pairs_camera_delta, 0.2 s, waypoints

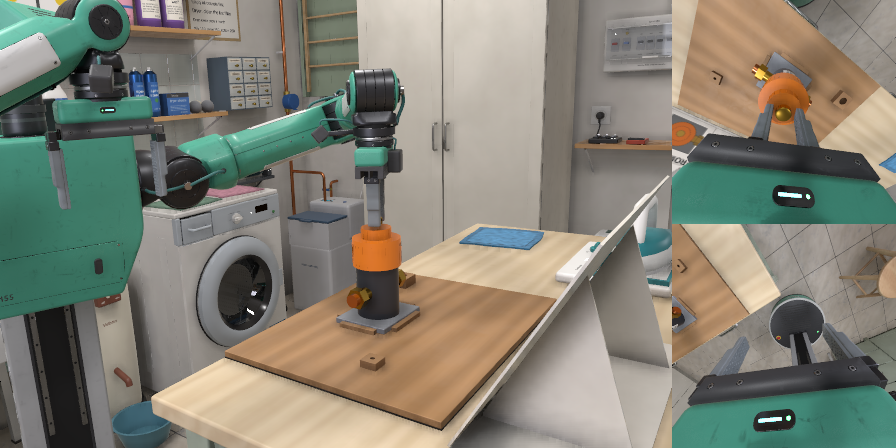R -290 -41 757, 4 97 23, -84 16 -53, 110. L 69 -13 987, 4 97 23, 23 -23 94, 32. Camera 413, -5 -97 -23

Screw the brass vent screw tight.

R: position x=+0 y=+0 z=-1 rotation rx=+0.0 ry=+0.1 rz=-0.1 | L: position x=-1 y=+0 z=-1 rotation rx=-1.4 ry=-29.6 rz=-6.9
